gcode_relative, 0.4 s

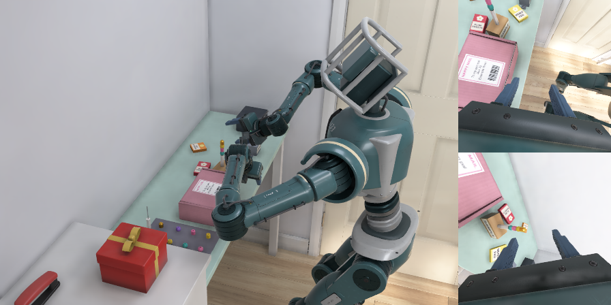R 539 -62 229, 89 -11 -45, 46 10 88, 70. L 386 93 164, 13 -55 -82, -97 -23 0, 61. Base. Camera -365 1435 1222, 45 -72 -53, -85 -53 0

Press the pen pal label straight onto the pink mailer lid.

T2 G91 G1 X0.0 Y0.0 Z0.0 A0.0 B0.0 C0.0 S70.4
